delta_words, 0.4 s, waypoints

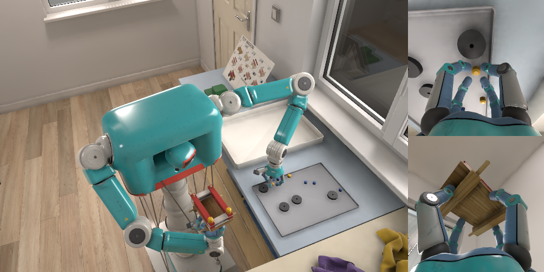R -32 900 591, 0 -100 1, 48 -1 -88, 93, tips 0 -53 123, 39 0 123, 0 53 123, -41 0 124. L 244 1177 928, 0 100 0, -89 0 46, 27, tips 0 20 123, 20 0 123, 0 -20 123, -20 0 123. Base. Camera 1203, -4 68 73, 100 6 0

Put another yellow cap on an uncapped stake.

R right 0 close 15t500539492i451506469m500446479r550506470 L down 9 tipaway 0 open 1t500500500i500500500m500500500r500500500 B500500500
